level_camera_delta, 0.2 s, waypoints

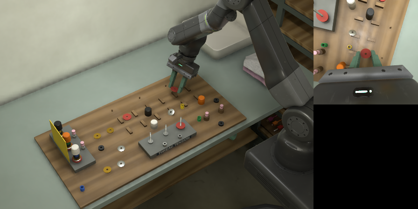R 69 1241 1350, -27 95 -18, -78 -10 62, 32. Base. Camera 2091, 0 70 71, 100 0 0

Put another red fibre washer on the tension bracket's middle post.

R493490467507487497496 B500500500
